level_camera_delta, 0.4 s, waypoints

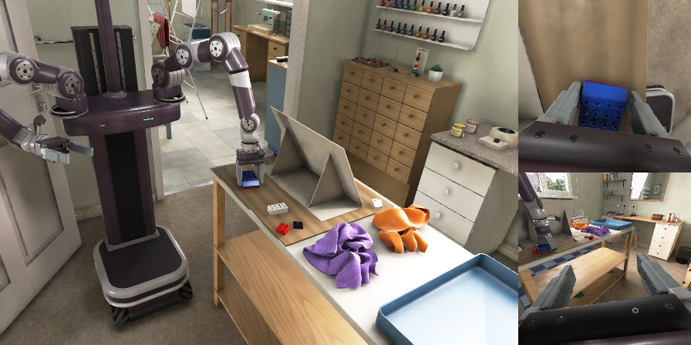R -549 558 1058, 95 7 -32, -30 -21 -93, 94. L 4 715 1210, 5 99 -16, -97 0 -26, 72. Base. Camera 1549, 3 49 87, 100 -5 0

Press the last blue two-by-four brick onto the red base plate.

R500500500500500500500 L487411563471502492508 B500500500
